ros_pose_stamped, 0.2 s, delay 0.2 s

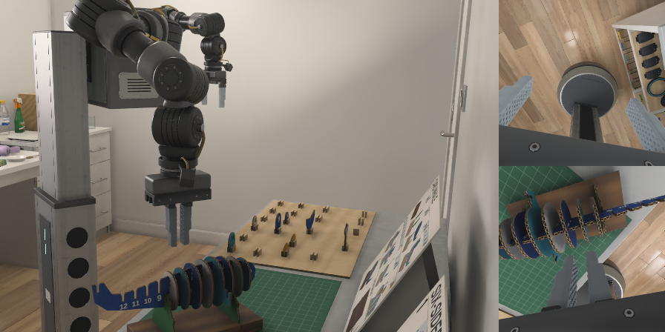R -136 -729 180, 0 0 -100, -100 9 0, 13. L 500 169 333, 0 0 -100, 0 -100 0, 110. Base. Camera -604 -1583 515, 58 79 -20, 81 -59 3
right_pose: {position: {x: -0.1362, y: -0.7289, z: 0.1800}, orientation: {x: 0.676, y: -0.737, z: 0.002, w: 0.000}}
right_gripper: {position: 0.0129}
left_pose: {position: {x: 0.4998, y: 0.1691, z: 0.3328}, orientation: {x: 1.000, y: 0.000, z: 0.000, w: 0.000}}
left_gripper: {position: 0.1100}
base: {forward: 0.0000, left: 0.0000, turn_left: 0.000}

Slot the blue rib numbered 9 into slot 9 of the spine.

right_pose: {position: {x: -0.0390, y: -0.6887, z: 0.1738}, orientation: {x: 0.620, y: -0.785, z: 0.000, w: 0.000}}
right_gripper: {position: 0.0239}
left_pose: {position: {x: 0.5006, y: 0.1683, z: 0.3326}, orientation: {x: 1.000, y: 0.000, z: 0.000, w: 0.000}}
base: {forward: 0.0000, left: -0.0001, turn_left: 0.000}
